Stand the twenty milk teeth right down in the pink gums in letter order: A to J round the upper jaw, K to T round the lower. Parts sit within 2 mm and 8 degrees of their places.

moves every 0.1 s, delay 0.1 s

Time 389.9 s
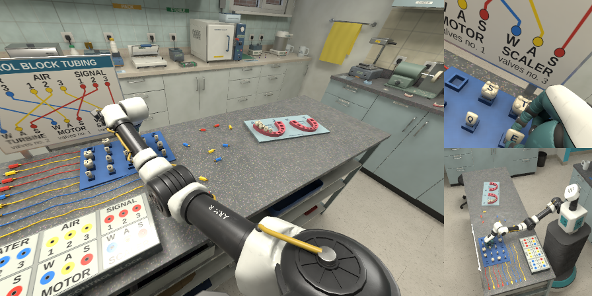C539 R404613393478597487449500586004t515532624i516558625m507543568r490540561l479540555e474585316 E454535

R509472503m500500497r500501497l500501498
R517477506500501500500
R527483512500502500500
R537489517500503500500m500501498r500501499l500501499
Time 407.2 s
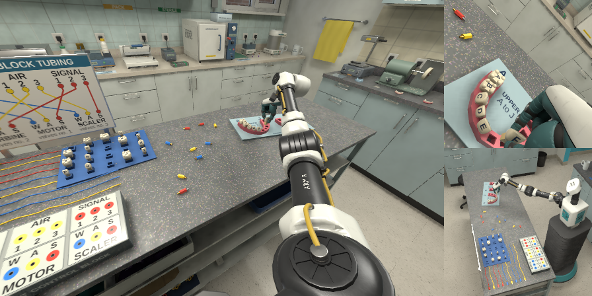C539 R558601437507600505446500584004t516532624i516558626m506545563r490543556l478542551e552569340 E454535

hold
hold
hold
hold
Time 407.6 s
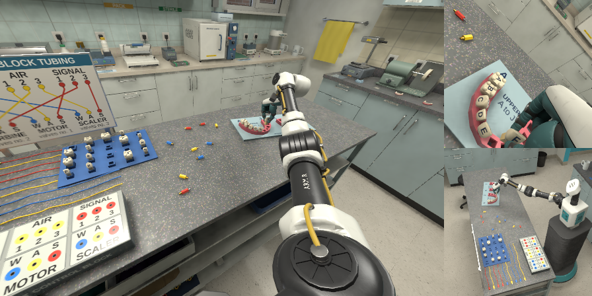C539 R559601437507600504446500584004t516532624i516558626m506545563r490543556l478542551e554569339 E454535

hold
hold
R498508497
R499517497
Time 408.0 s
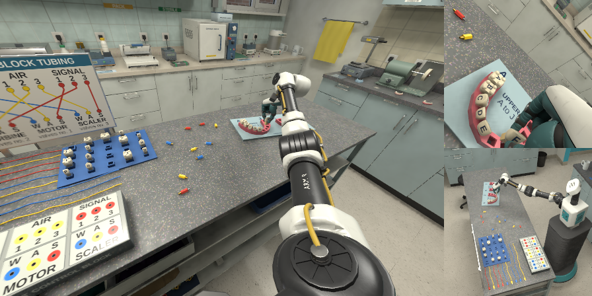C539 R559601437507600504446500584004t516532624i516558626m506545563r490543556l478542551e554569340 E454535

R499515497
R500506497
R499501496
hold
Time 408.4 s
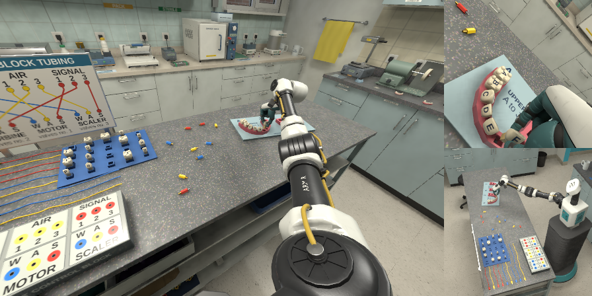C539 R559607438507600504446500584004t516532624i516558626m506545563r490543556l478542551e554571339 E454535

hold
hold
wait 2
R499498495
R499498494
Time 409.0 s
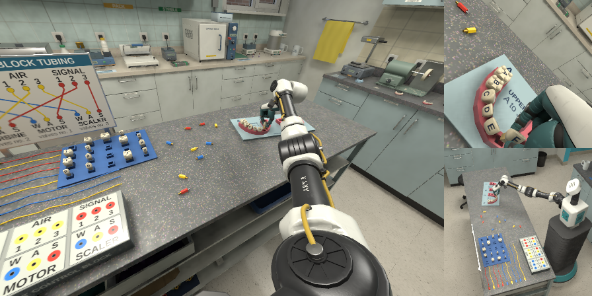C539 R559608438507600504446500584004t516532624i516558626m506545563r490543556l478542551e554572339 E454535

hold
hold
hold
R499499497
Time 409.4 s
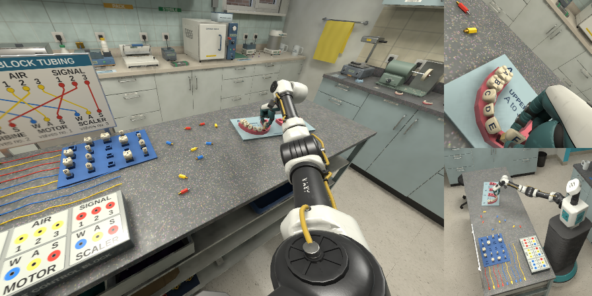C539 R559608437507600504446500584004t516532624i516558626m506545563r490543556l478542551e556573338 E454535

R499501497
R500503497
R500504497
R500503497
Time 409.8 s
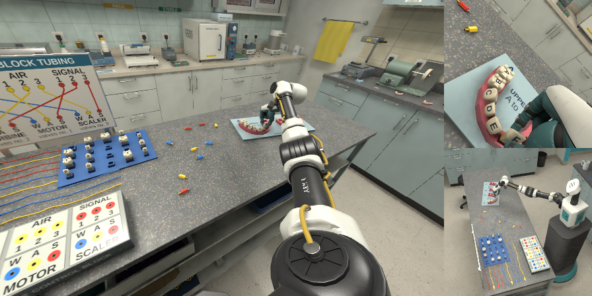C539 R559609437507600504446500584004t516532624i516558626m506545563r490543556l478542551e555573338 E454535

R500503496
R500503496
R500503496
R499504496
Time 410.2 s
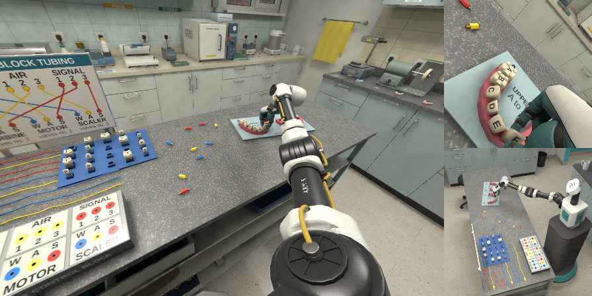C539 R559612437507600504446500584004t516532624i516558626m506545563r490543556l478542551e555574338 E454535

R499504496
R500503496
R500503497
R499502497
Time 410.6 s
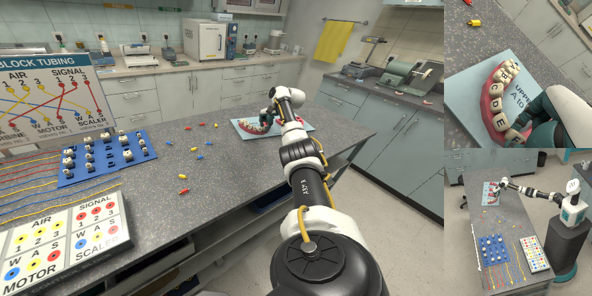C539 R559614437507600504446500584004t516532624i516558626m506545563r490543556l478542551e556575337 E454535

R499501496
hold
R500498497
hold
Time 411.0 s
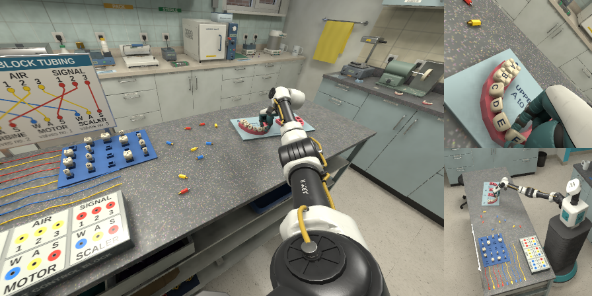C539 R559614438507600505446500584004t516532624i516558626m506545563r490543556l478542551e555575338 E454535

R499499496
hold
hold
hold
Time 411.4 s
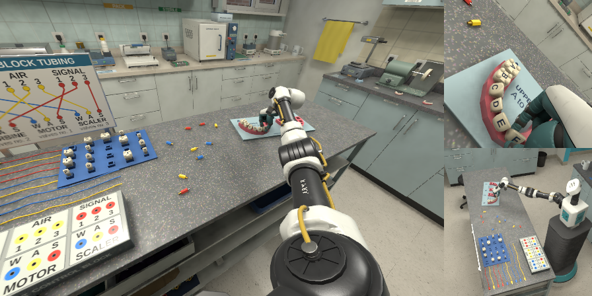C539 R559614438507600505446500584004t516532624i516558626m506545563r490543556l478542551e555574338 E454535

R499498496t503514496i502487496
R499497496t501506498i501494498
R500495496t500499500i500501500
R499491496t500497500i500503500
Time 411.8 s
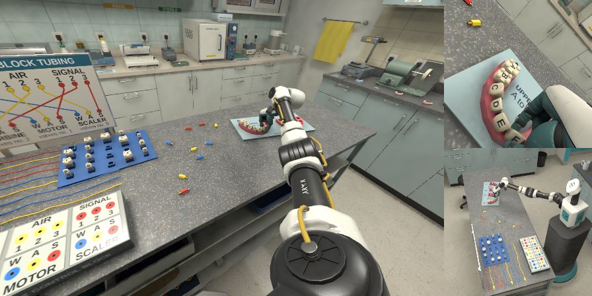C539 R559614437507600504446500584006t516531624i517559626m506545563r490543556l478542551e555574338 E454535

R499484496t500495500i499504500
R497479496t500488500i499514499m500499504r500499502l500499501
R492479495500501500500t499491500i499512499r500498506l501497503
R484483493500503500500t499495500m500499508r500499505l501498505
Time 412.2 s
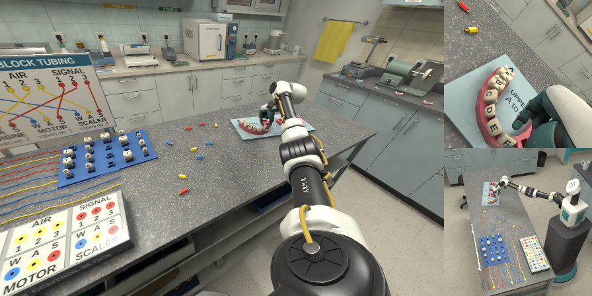C539 R558608437507600504446500584017t516523624i516567626m506544565r490542557l478541552e555573338 E454535

R472486491500505500500t499500500m500499507r500499503l500499503
R461488489500506500500m500500506r500500502l500500502
R453491488500507500500r500500502l500500502
R449494487500508500500m500501502r500500502
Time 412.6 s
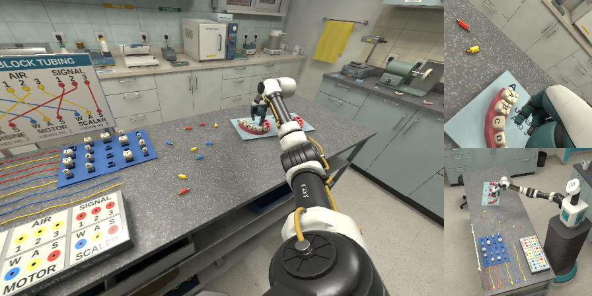C539 R544603434508600504453500588022t515521624i515573625m506543573r490541562l478539556e558578336 E454535

R447495487500509501500r500500502
R447496488500509501500r500500502l501500502
R448498488500508500500
R448499488500508500500r500500502
